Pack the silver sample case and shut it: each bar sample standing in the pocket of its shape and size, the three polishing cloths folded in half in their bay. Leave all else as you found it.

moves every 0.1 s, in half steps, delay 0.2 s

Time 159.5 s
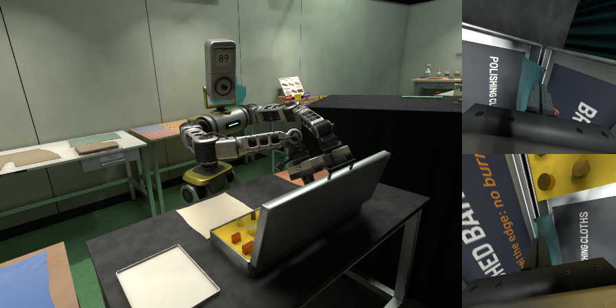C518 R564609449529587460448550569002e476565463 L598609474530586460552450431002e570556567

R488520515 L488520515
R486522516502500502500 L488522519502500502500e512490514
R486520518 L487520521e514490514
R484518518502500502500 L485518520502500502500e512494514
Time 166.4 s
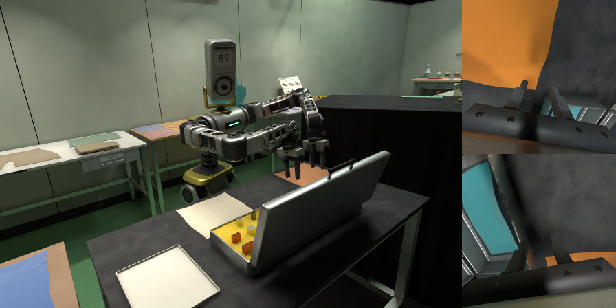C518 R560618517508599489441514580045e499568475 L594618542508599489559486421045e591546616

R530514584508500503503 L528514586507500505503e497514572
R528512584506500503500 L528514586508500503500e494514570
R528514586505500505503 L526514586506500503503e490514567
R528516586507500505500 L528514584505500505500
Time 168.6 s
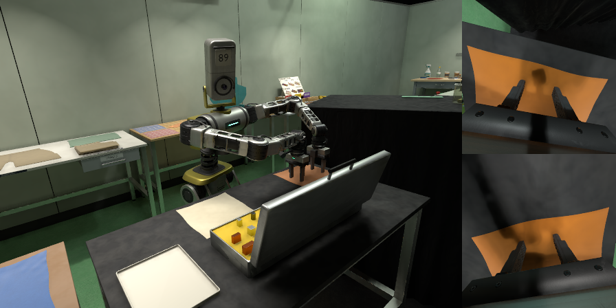C518 R573639559500600500441500581051e521581509 L606639583500600500559500419052e589559648

R500504500500500500494 L500504500500500500493
hold
R500504498500500500497
hold
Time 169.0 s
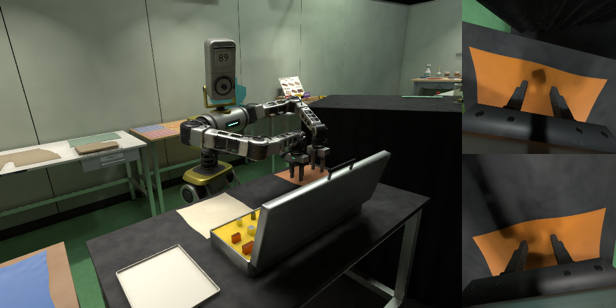C518 R573639559500600500441500581046e521581509 L606639583500600500559500419045e589559648

R500504498500500500496 L500504500500500500494
hold
hold
hold
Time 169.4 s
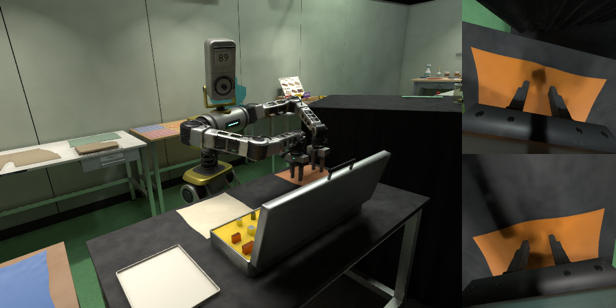C518 R573639559500600500441500581040e521581509 L606639583500600500559500419040e589559648

R500504498500500500493 L500504500500500500494
hold
L502504500500500500497
hold
R500504498500500502494 L500504500500500500496
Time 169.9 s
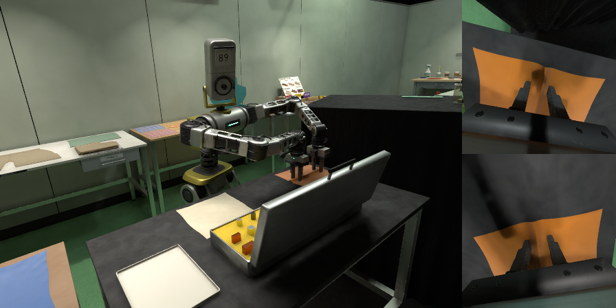C518 R573639559500600500441500581033e521581509 L606639583501600500559500419034e589559648

hold
L500504500500500500497
hold
hold
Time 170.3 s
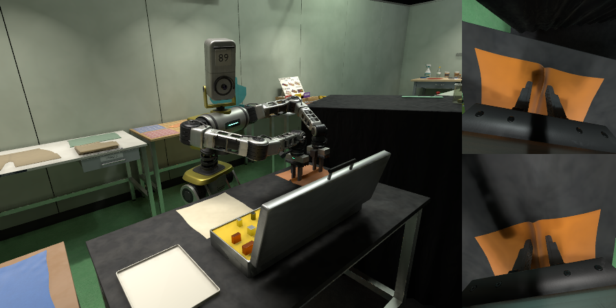C518 R573639559500600500441500581027e521581509 L606639583501600500559500419028e589559648

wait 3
R500504498500500500494 L500504500500500500496
hold
R500504500500500500497
hold
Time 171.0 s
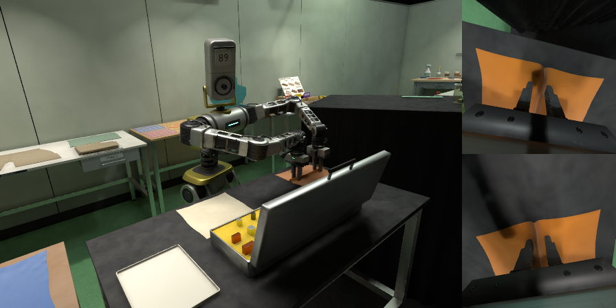C518 R573639559500600500441500581022e521581509 L606639583501600500559500419022e589559648

R500504500500500500496 L502504500500500500494
hold
R500504498500500500497 L502504500500500500497
hold
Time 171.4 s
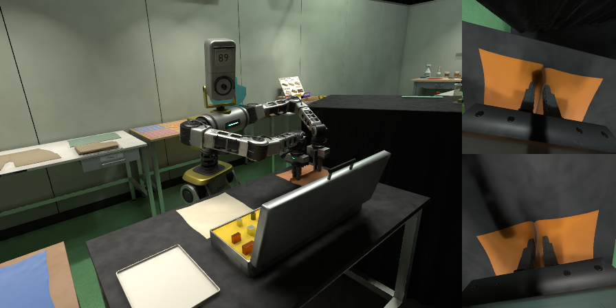C518 R573639559500600500441500581016e521581509 L606639583501600500559500419016e589559648

R500504498500500502497 L500504500500500500496
hold
R500504498500500500497
hold
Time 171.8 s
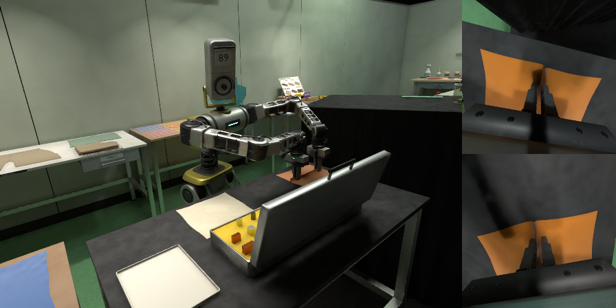C518 R573639559500600500441500581011e521581509 L606639583501600500559500419009e589559648

R500504500498500500497 L500502500500500500497
hold
R500504500500500500504
hold
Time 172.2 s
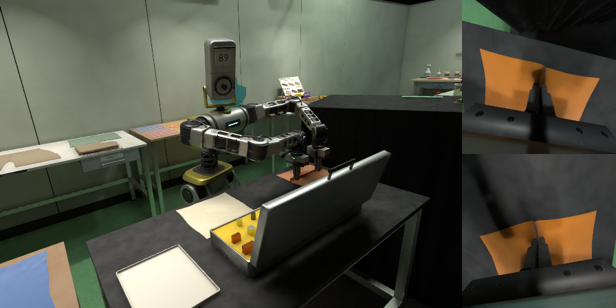C518 R573639559500600500441500581002e521581509 L606639583501600500559500419003e589559648

R500504500500500500495 L500504500500500500495
hold
hold
hold
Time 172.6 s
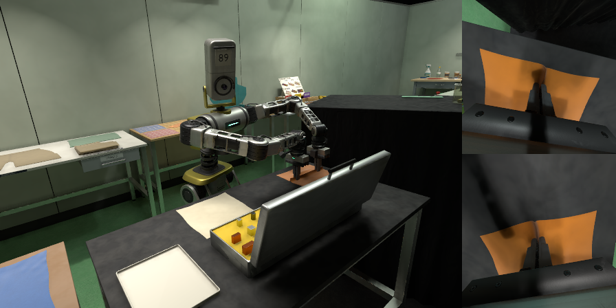C518 R573639559500600500441500581002e521581509 L606639583501600500559499419002e589559648

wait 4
R500494500 L500492502
R500482500 L500480502
R500464500e504474497 L500464500
R500454498 L500454498
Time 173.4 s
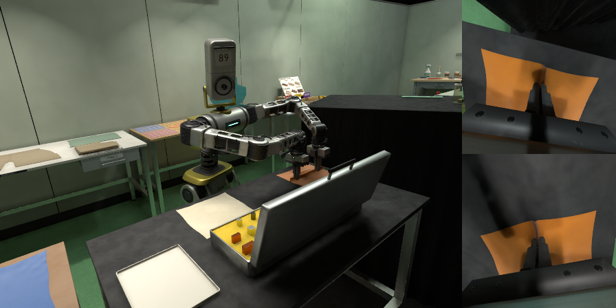C518 R573638559500600500441500581002e521581509 L606638583501600500559500419002e589559649

R500452498 L500450498
R500450500 L500452500
R500450500 L500452500e496480503
R500450500 L500452500
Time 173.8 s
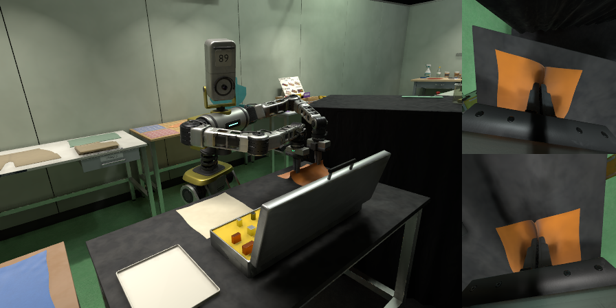C518 R573629559500600500441500581002e522576508 L606628583501600500559499419002e588557651

R498452500 L500450498
R498452500 L500452498
R498452496 L498452496
R499450490 L497450492
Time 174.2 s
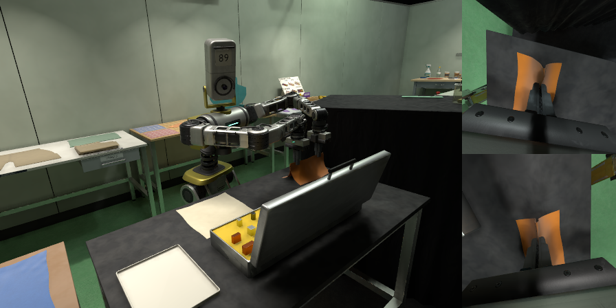C518 R573618559500600500441500581002e522570508 L606618583501600500559499419002e587554652

R496448483498500500500 L496446485498500500500
R492444479494500497500e490450485 L494444479494500497500
R491444475493500495500e486442480 L491444475495500495500e497474490
R488446468495500495500e485454476 L488446468495500495500e498468484
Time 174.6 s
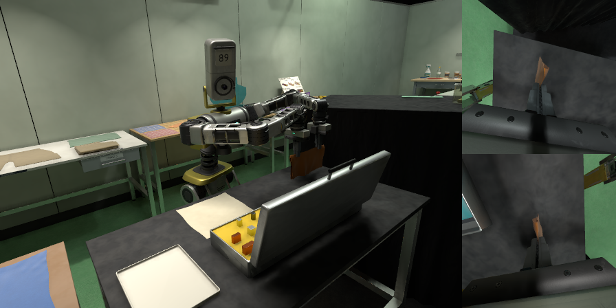C518 R573607556501600499441501581002e522565507 L606606580501600499559498419002e586551651

R483456456494500497500 L483454456495500495500
R479468443494500497500 L476468445494498497500
R472480434494500497500e466482446 L474480434494500497500
R468490428494500497500e455474438 L468492428495500495500
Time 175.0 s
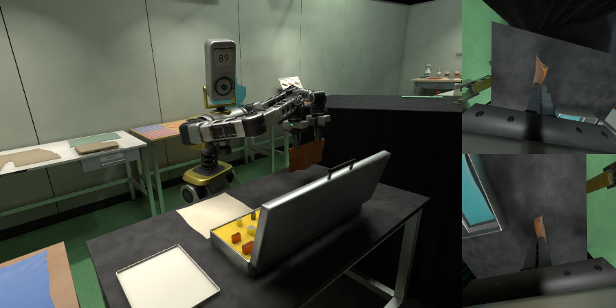C518 R569596548504600494441507580002e519555501 L602596572505600495559493420002e586545647

R467496425494500497500e453478440 L467498425495500495500
R467498425494500497500e453492442 L467500425494500497500
R467500425494500497500e450500444 L469500426494500497500
R467500425496500498500e448502447 L469498426495500495500
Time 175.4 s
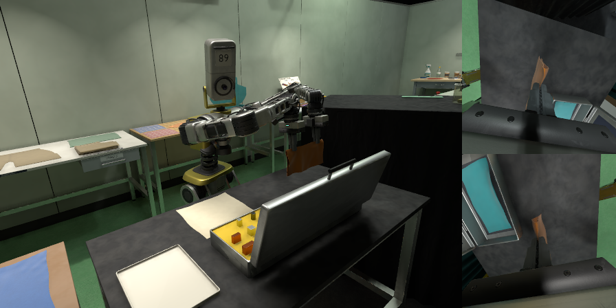C518 R563594532507599490441512580002e510550489 L596594557507599491559488420002e588540636

R467500425494500497500 L467498425495500495500
R467498425494500497500 L467498425495500495500
R469498426494500497500 L469500426494500497500e490486434
R469500426494500497500 L467500425494500497500
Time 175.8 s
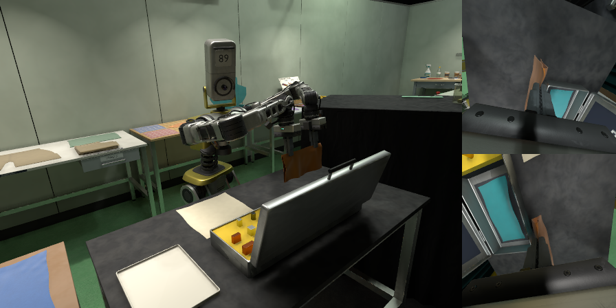C518 R555594516510599487441517579002e499551477 L588594540510599487559484421002e588537621

R467500425494500497500 L467498425495500495500
R469498426494500497500 L469498426493500495500
R475498422494500497500 L477498425492500497500
R485500422495500495500 L487500424493500495500e476498435
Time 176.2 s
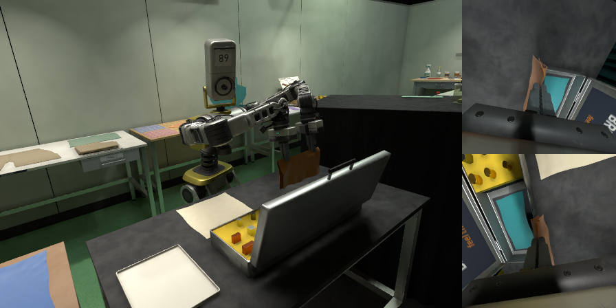C518 R549593500512598483442521579002e486552468 L581593524513598484558479421002e585535606

R499502423491500493500 L499502423491500493500
R511502425487500490500 L511500425487500490500
R523502428485500490500 L525502430487500490500
R529502431487500490500e490500497 L532502431487500490500
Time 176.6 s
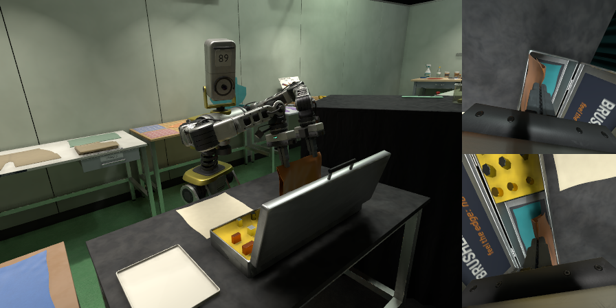C518 R546594483516596478443528577002e475554463 L579593507517596478557473423002e581535592

R532502431487500490500e496496500 L534504432487500490500
R534502434487500490500e496506498 L534504434485500488500
R532510439487500490500e504518498 L534510440487500488500
R529516447489500493500e504520498 L531516447489500491500
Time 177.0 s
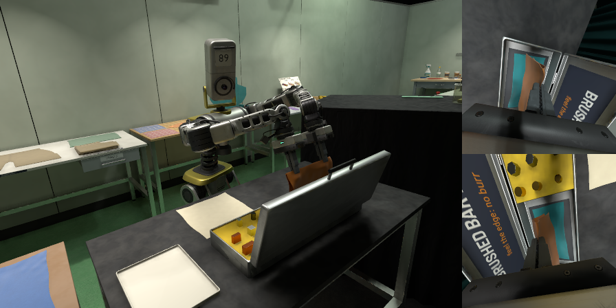C518 R553594468523592469445539574002e473555462 L586594492523592469555462426002e577539582

R523520460491500495500 L525522461493500495500
R519522472495500495500 L519522472494500497500
R515526480 L517524480496500498500
R512526481498500498500 L514526482496500498500
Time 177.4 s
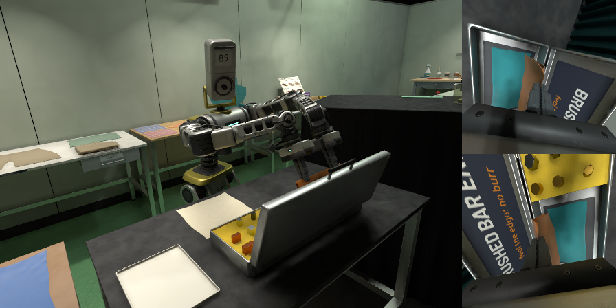C518 R558598458527589462447546571002e474558462 L591598482527589463553454429002e574545575

R512526481496500498500 L514528484496500498500
R512528483496500498500 L514528484
R512526483 L514526486498500498500
R510522485498500498500 L512520487
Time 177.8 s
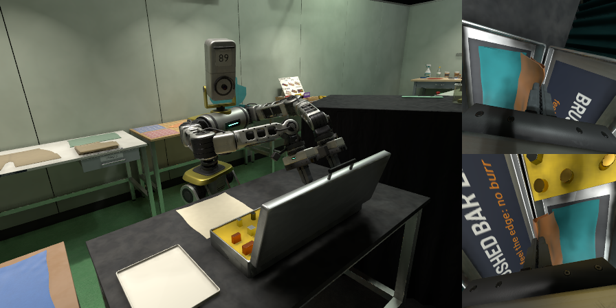C518 R562604453529587461448549570002e475562462 L595604478529588461552452430002e572551571

R507516491 L507516491498500498500
R505510495 L505510493
R502506496 L504506497
R500502498
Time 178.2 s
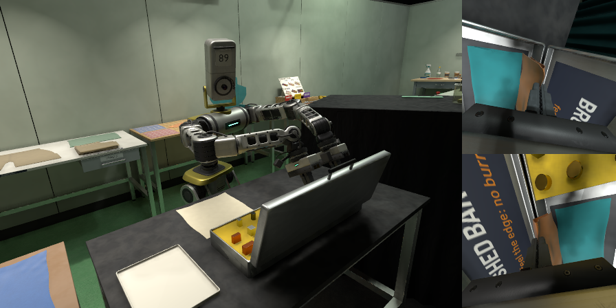C518 R563608451530587460448550569002e476564462 L596608475530587460552450430002e571554569

hold
hold
hold
hold
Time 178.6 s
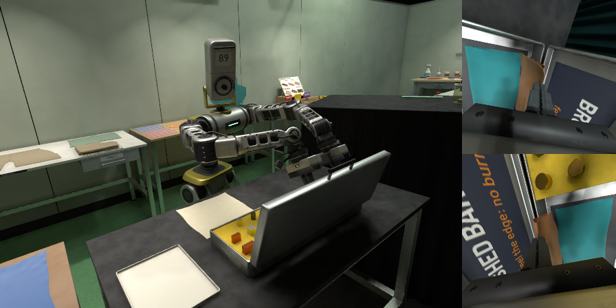C518 R564608451530587460448550569002e476564462 L597608475530587460552450430002e571555568

hold
hold
hold
hold
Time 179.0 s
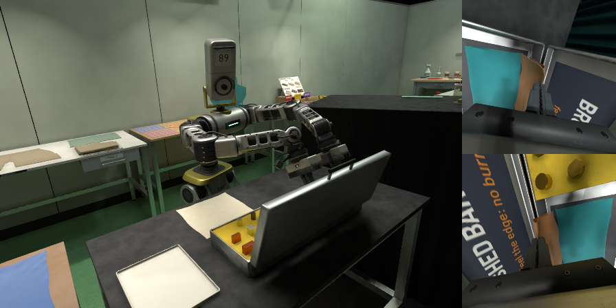C518 R564608451530587460448550569002e476564462 L597608475530587460552450430002e571555568

hold
R496506503 L498504504
R493510507 L495510509
R490516513502500502500 L490516515502500500500
R488520517503502504500 L488520519504500502500e509494509
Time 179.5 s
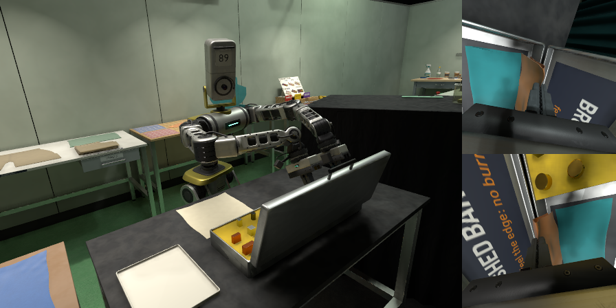C518 R563609451530587460448550569002e475565462 L596609476530587460552450430002e572554569

R484522518503502504500 L486522518506500503500e505494509
R483520520504500502500 L485522520506500503500
R483520520504500502500 L485520520504498502500
R485520520504500502500 L485518520504498502500
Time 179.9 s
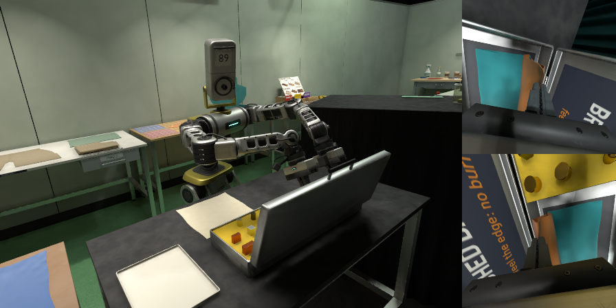C518 R561613454528588462447547571002e475566462 L594613479529588462552453429002e573554571

R485522520504500502500 L487520521504500502500
R486520518504500502500e492498497 L487520521504500502500
R486520518504500502500e496500500 L485522520503500504500
R486522518504500502500 L486522518504500502500
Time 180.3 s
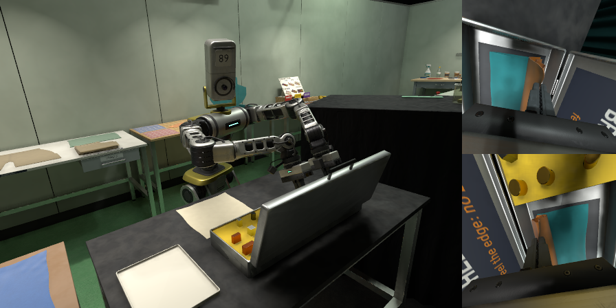C518 R557618459526590465446544572002e473568461 L590617484527590465554456428002e576553574

R486524518503500504500 L486524518504500502500
R486524518503500504500 L488524519504500502500
R488522519504500502500 L488524519504500502500
R486524516504500502500 L488524519506500503500
